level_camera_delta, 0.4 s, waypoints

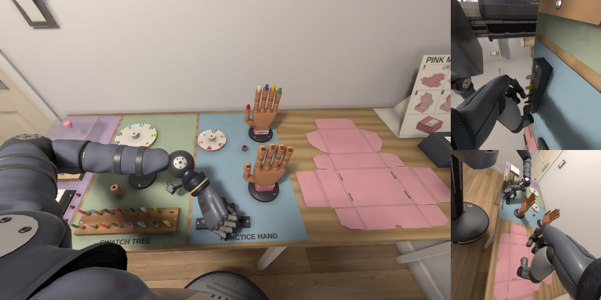R 514 275 159, 0 100 0, -92 0 40, 14, tips 17 26 106, 17 67 108, 7 44 74, -10 40 66, -21 39 59. L 32 526 184, 79 61 3, -4 0 100, 7, tips 17 -31 106, 18 -62 108, 6 -43 74, -10 -40 66, -21 -39 60. Base. Head 19 50. Camera 551, 0 77 64, 100 0 0

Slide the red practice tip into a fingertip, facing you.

R500500500t500500500i500500500m500500499l500500500 L499500500500500500493t501495500i501505500m500500500l500500500 B500500500 E500500
